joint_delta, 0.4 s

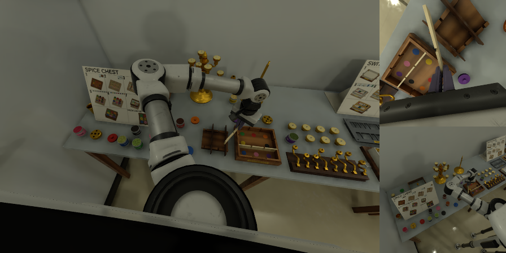R joints -34 97 100 117 88 78 -46, 641 -171 125, 0 0 -100, 57 82 0, 4. Torso joints 686. Base. Head 8 56. Camera 240 10 684, 55 8 -83, 14 -99 0

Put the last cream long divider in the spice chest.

R573492497456496508650496 B500500500
